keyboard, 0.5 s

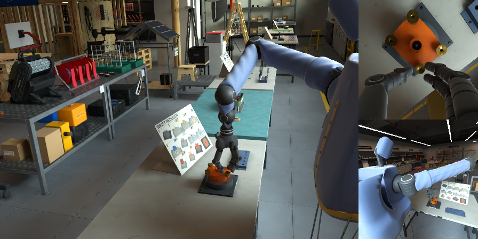R 189 753 1399, 0 100 1, 90 0 44, 26, tips 0 -25 177, 15 24 178, -15 24 178. Base. Camera 871, -2 33 94, 100 5 0

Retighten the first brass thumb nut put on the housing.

> d1 f5 s1 q3
